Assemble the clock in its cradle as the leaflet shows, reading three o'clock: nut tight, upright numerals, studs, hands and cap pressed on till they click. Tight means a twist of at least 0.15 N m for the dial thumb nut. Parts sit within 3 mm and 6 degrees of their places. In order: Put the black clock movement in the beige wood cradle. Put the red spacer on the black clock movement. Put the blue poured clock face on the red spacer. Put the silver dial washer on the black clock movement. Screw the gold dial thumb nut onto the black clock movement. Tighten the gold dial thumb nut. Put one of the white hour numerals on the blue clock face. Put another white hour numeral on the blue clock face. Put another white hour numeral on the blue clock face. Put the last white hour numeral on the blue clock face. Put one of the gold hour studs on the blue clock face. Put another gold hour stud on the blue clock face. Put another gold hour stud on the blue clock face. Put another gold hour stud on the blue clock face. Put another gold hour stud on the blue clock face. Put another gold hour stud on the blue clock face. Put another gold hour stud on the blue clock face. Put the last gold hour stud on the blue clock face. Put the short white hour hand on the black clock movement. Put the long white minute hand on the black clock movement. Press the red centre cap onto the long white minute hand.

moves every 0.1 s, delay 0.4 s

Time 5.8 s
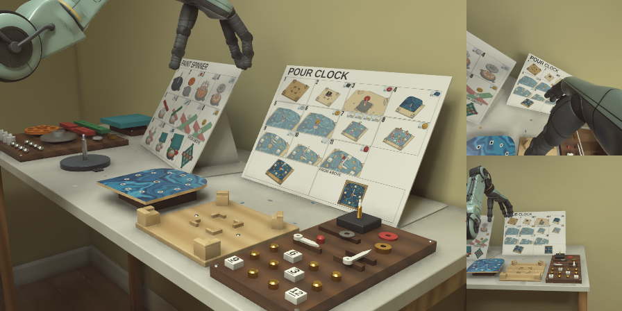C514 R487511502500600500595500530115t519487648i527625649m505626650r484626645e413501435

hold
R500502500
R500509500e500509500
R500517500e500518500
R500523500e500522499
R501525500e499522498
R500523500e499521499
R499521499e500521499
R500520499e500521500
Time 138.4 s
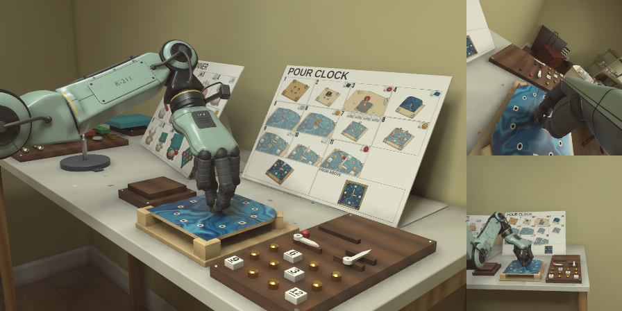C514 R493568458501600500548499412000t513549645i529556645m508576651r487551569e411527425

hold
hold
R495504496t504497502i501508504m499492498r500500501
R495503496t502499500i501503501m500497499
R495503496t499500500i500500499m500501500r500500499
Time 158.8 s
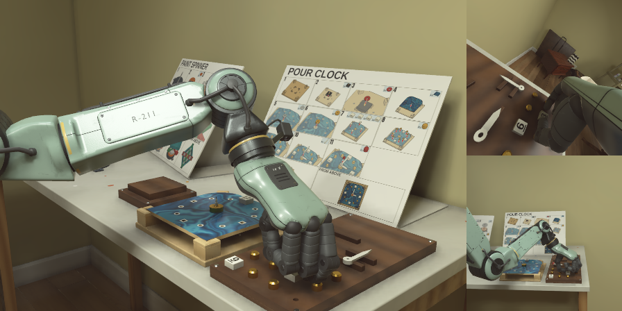C514 R520577403500600500560500420007t522538629i524575631m508552589r487548579e416531402

Ri500499500
Rt500503499i500498498m500500499r500500499
Rt501506498i501495497m500500496r500500497
Rt501507497i501494496r500500496
R500498500m500500496
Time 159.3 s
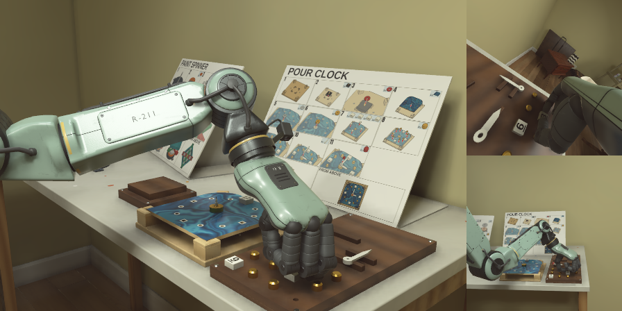C514 R520577403500600500560500420006t522536628i524570631m508552589r487548579e417531402

R500494500t501508497i502492496m500500496r500500497
R498491504m500500496r500500497
R496489510m500500496r500500497
R491490520m500500496r500501497
R486491532502500500500
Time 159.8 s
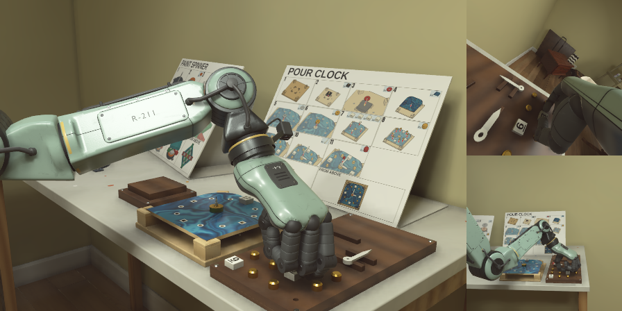C514 R520576403500600500560500420005t523537629i524571631m508553584r487548575e417531402

R482493540503500499500m500501497r500501497
R481493543503500499500
R480493545503500500500m500501498r500501498
R480493545503500500500
R482494541r499502499
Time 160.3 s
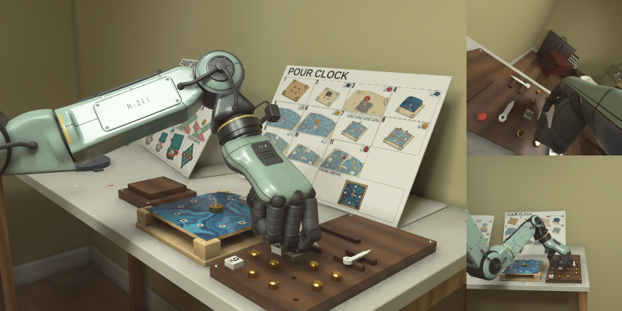C514 R514571416501600503560501420006t523537629i525570631m508553578r487550570e414531406

R485496533502500500500
R490501523
R495507511
R499507503
R500504501
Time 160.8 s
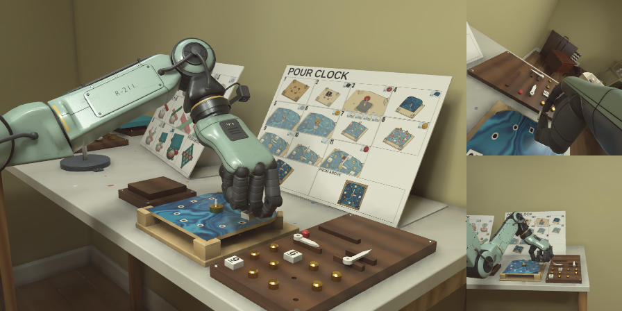C514 R504567439503600507560504420006t523537629i525570631m508554576r486552568e411531413

hold
hold
hold
R500503499500501500500
R500507498
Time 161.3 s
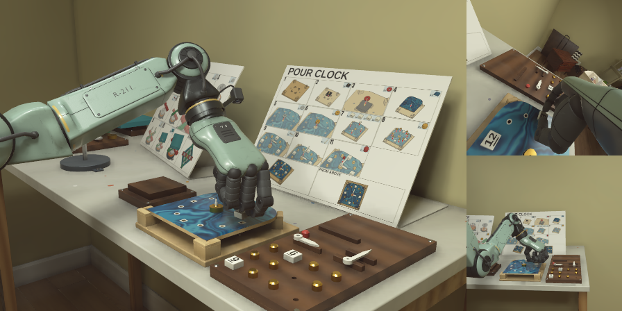C514 R503570442502600507560504420006t523537629i525570631m508554576r486552568e410531414

R499506499500501500500
hold
hold
hold
R500502500t501509495
R500505500t501510495i501492496
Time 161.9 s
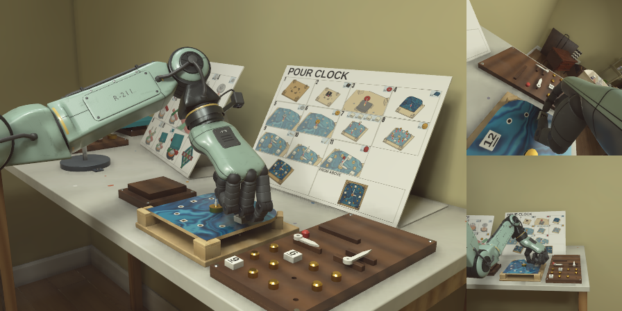C514 R503572442503600507559504419006t523537629i525570631m508554576r486552568e410531414

R500506500
R500508499
R500510499
R500511500
hold
R500507499
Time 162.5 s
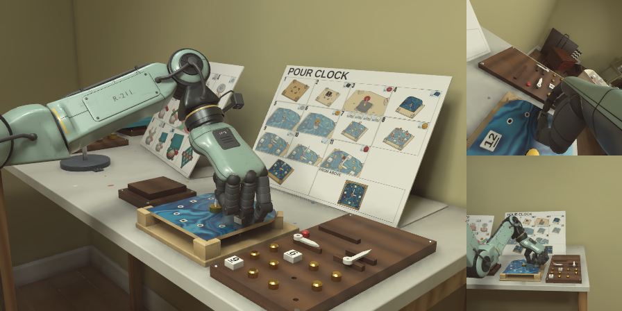C514 R503572442503600507559504419006t523537628i525571631m508554576r486552568e410531414

R500504499
R499501499
R499498499
R500497499
R500497499
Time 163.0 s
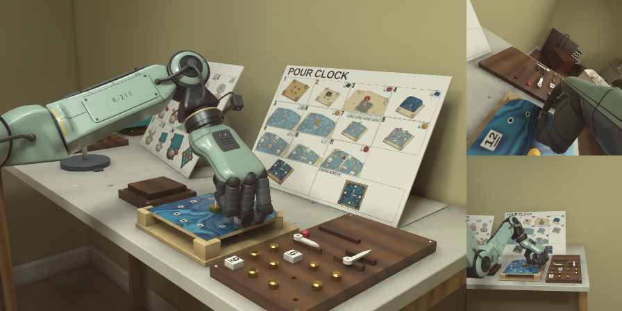C514 R503573442503600508559504419006t523537628i525571630m508554576r486552568e410532414

hold
hold
hold
Rt501507497i501493496
Rt500502499i500498499
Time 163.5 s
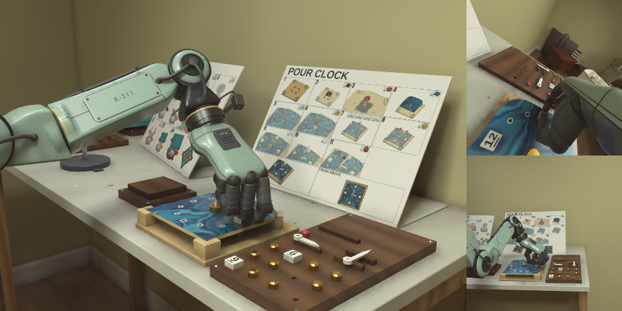C514 R503572442502600507559504419006t523537629i525570631m508554576r486552568e410531414

Rt500499500i500501500
hold
Rt500499500i500502500
Rt500498500i500502500
Rt500497500i499506500m500499504r500498504
Rt500499500i499505500m500498508r501497507
R500499500t500501500m500498509r501497508
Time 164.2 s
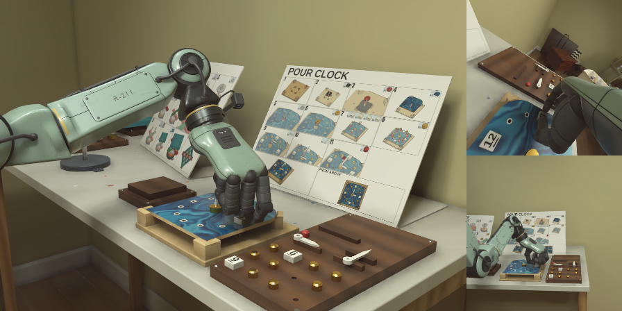C514 R503572442503600507559504419007t523536629i525571631m508554576r486552568e410531414

R500494499m500500507r500499506
R502489497m500501505r500500505
R508492490t500501500m500501504r500500503
R514499481499500501500
R522504471497499501500
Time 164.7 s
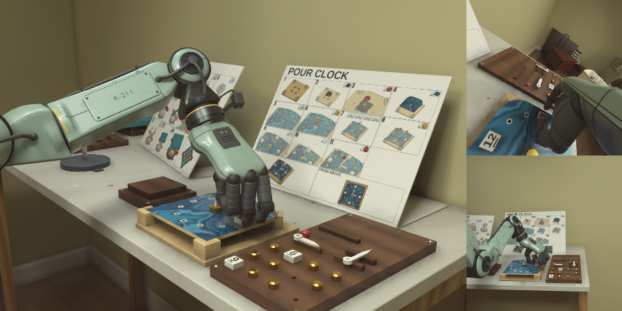C514 R503571442503600507559504419010t522535629i524577631m508552585r487548576e410531414

R527505464496499501500
R527506463496499501500
R526506465497499500500
R520508473498500500500
R512510483498500500500
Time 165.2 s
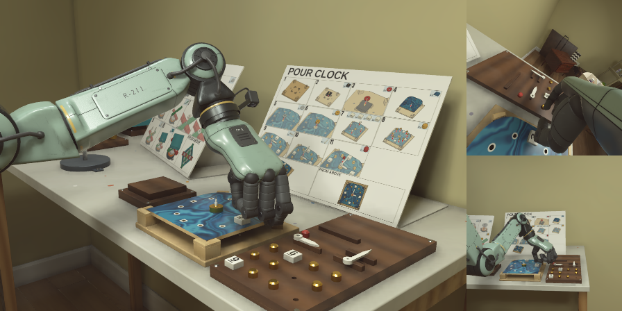C514 R512570429501600504559503420010t522536629i524577631m508553589r487548579e415530411

R506511492
R501510498
R499506501
hold
R500500500
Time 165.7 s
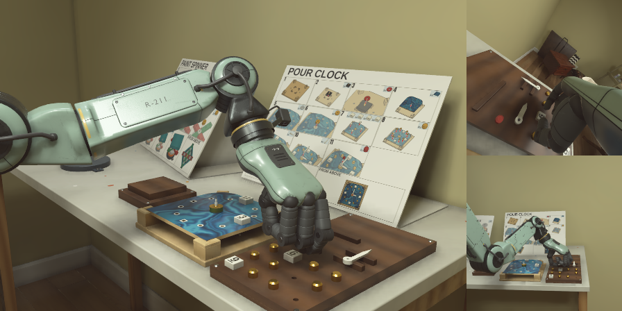C514 R521575417499600500560501420010t522536629i524577631m508553589r487548579e420528408

hold
Rt500501500i500498500
Rt500504500i500495500
Ri500495500
Rt500503500i501494500
Rt500497500i501494500
Rt500499499i500498499
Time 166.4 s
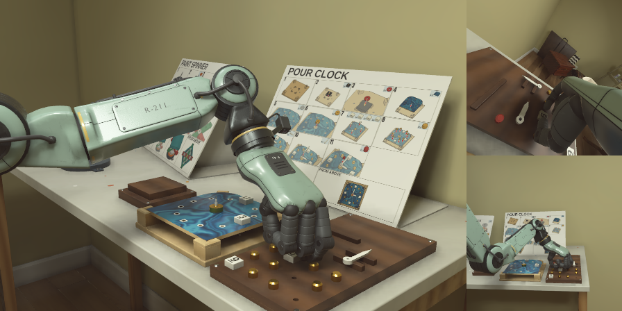C514 R521577417500600500560500420008t523537629i524575631m508553589r487548579e420528408

R500501500t500503497i500497497m500500498r500500498
Rt501506497i501495496m500500496r500500496
R500499500t501507497
R500496500t500507498i501492497m500500496r500500497
R499492500m500500496r500500497
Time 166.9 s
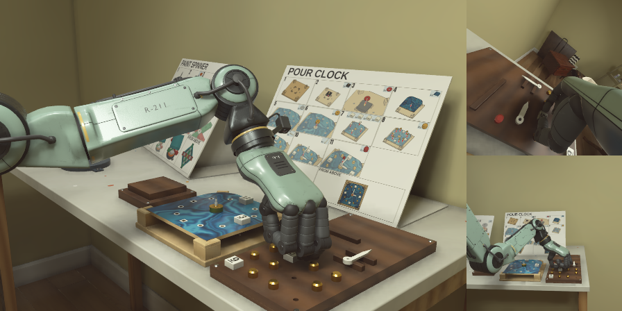C514 R521577417500600500560500420006t522537628i524571631m508553589r487548579e420528408

R495490503m500500496r500500497
R488490508t501508497m500500496r500501497
R478491514501500500500m500500496r500501497
R469492520502500500500
R462494524502501499500m500500497r500501497
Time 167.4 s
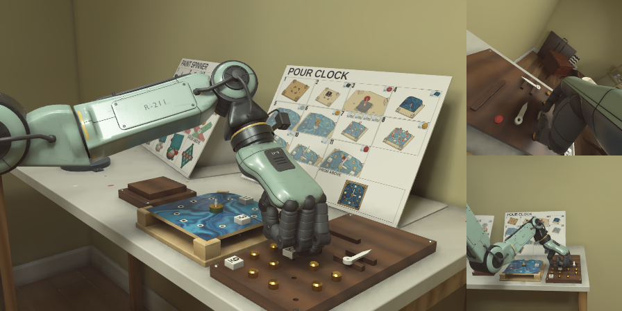C514 R520574417500600500560500420005t522537629i524570631m508553582r487549573e419528408

R460495525502501499500
R459495525503500500500m500501498r500501498
R459495526
R460496526502500501500
R462496525502501500500
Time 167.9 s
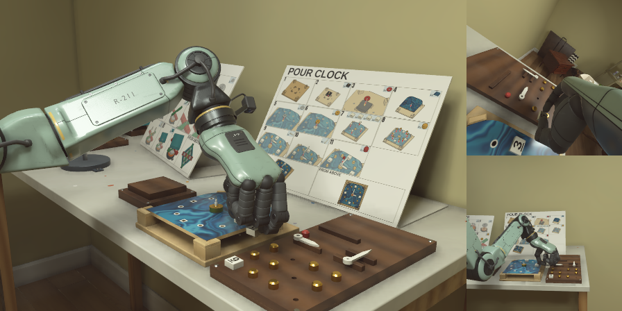C514 R503570428502600503559501420005t522537629i524570631m508553577r487550569e407534409

R467497520502501500500
R474500516
R485505510
R495508504
R499507501
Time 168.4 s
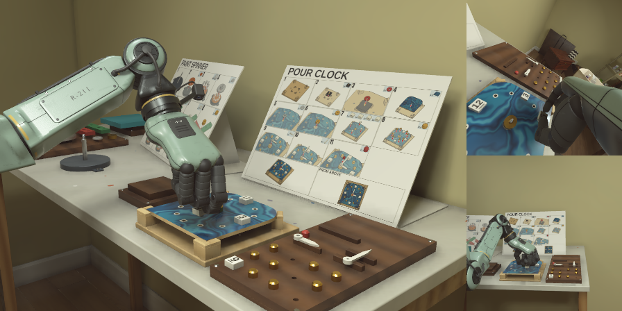C514 R483567442504600507559503419006t522537629i524570631m508554576r487551568e396537409

R500503500501500501500
hold
hold
R500502499
R500504498
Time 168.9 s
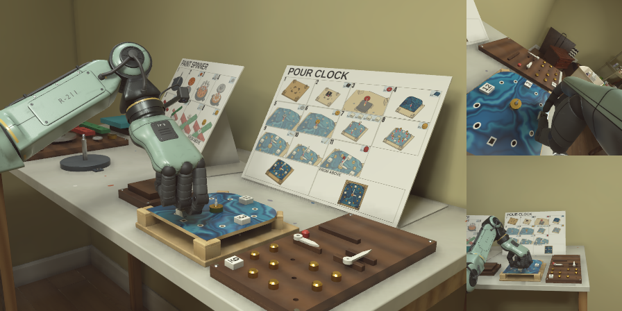C514 R478570444503600508559504419006t522537629i524570631m508554576r487551568e394538408

R499505499
R499504500
R500502500
R500501500
hold
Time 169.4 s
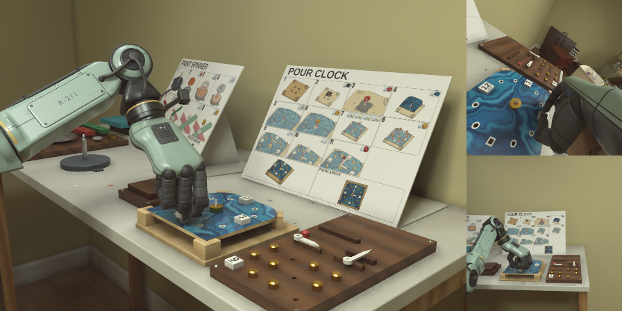C514 R478571444502600508559505419006t522537629i524570631m508554576r487551568e394538408

hold
R500502500t501509496r500501499
R500505500t502510495i502492496
R500507500
R500509500
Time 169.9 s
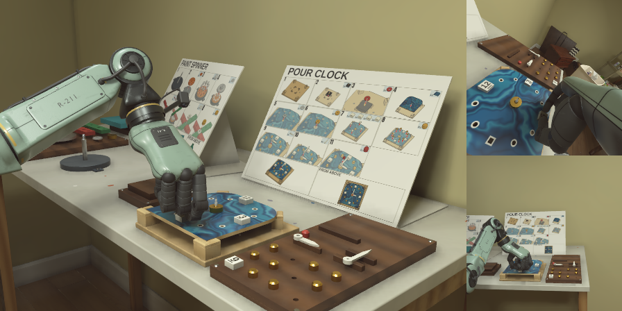C514 R478572444502600508559505419006t522537629i524570631m508554576r487551568e393538408

R500510500
R500510500
hold
R500507500
R500504500
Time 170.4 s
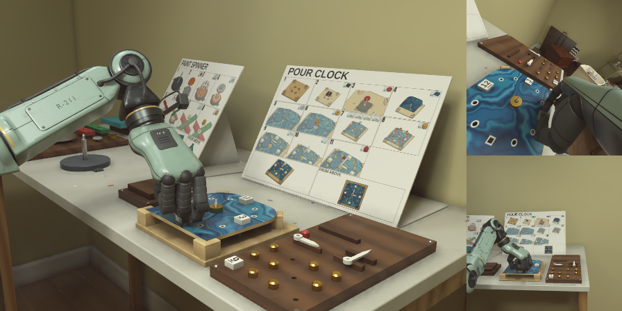C514 R478573444503600508559505419006t523537628i525571631m508554576r487552567e393538407

R500501500
R500499500
R500497500
R500497500
hold
hold
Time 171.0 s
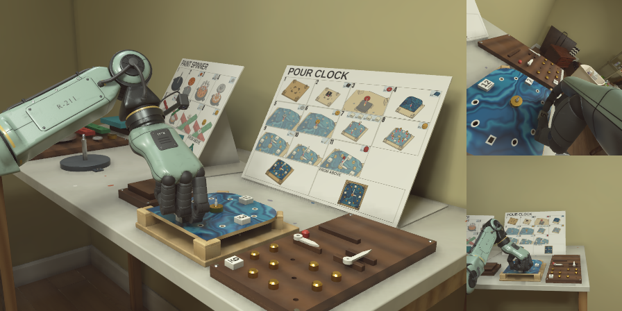C514 R478573444503600508559505419006t523537628i525571631m508554576r487552567e393538407

Rt500507497i500493496
Rt500502499i500498499
R500499499t500499500i501500500
Ri501501500
Rt500499500i500502500
Rt500498500i499505500m500499503r500499503
Rt500497500i499506500m500499508r500498506
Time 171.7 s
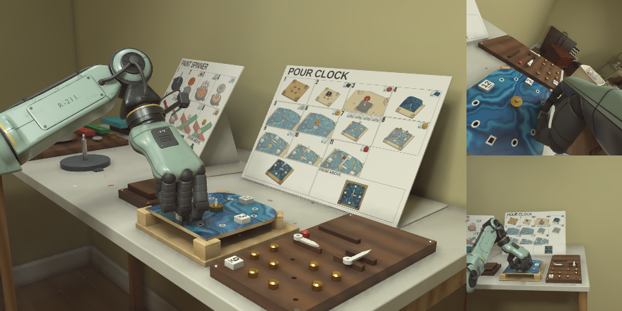C514 R478572444502600508559505419006t522537629i524571631m508554576r487552567e393538408

Rt500499500m500498509r500499506
R500499500t500501500i499502499m500500508r500499507
R500494500m500500505r500499506
R501490498m500500504r500499505
R506492490499499500500r500499503
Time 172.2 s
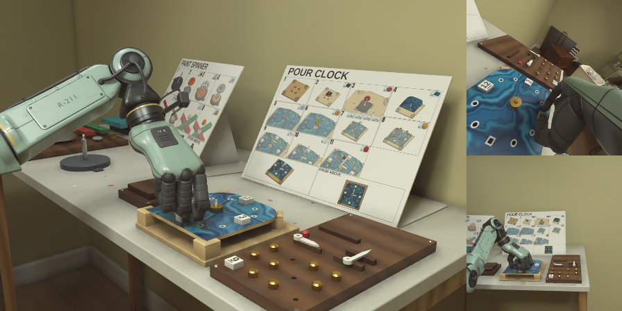C514 R478572444502600508559505419011t522534629i524576631m508553582r487550571e393538408

R512498481
R519502472498500501500
R524504465497500501500
R526505462497500500500
R525505461497500500500
